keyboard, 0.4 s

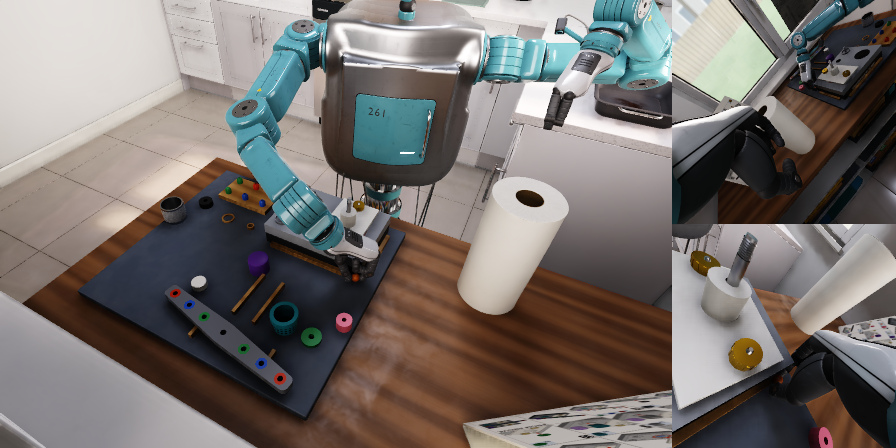R 55 613 502, 0 100 0, 100 0 2, 4, tips 15 33 124, 15 60 125, 6 44 64. L 426 370 683, 0 100 0, 62 -1 79, 12, tips 17 -27 106, 18 -66 108, 7 -43 74. Base. Camera 650, 2 68 73, 100 -2 0

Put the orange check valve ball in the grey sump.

R> a7 r55 w5 e5 x4 middle 0 1 -1
